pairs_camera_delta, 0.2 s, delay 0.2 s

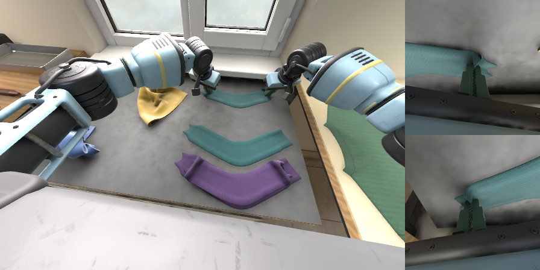R 292 -187 601, -5 17 98, -99 12 -7, 3. L 30 -200 610, 21 22 95, -84 -46 29, 3. Base. Head 9 57. Camera 588, 0 -54 -84

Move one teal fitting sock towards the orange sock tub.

R: position x=-1 y=-8 z=-19 rotation rx=-0.3 ry=-0.3 rz=-0.5 grip=-2 | L: position x=+0 y=-8 z=-17 rotation rx=-0.4 ry=-0.1 rz=+0.0 grip=-2 | base forward=+0 left=+0 turn_left=+0.0 | head pan=+0.1 tilt=+0.0
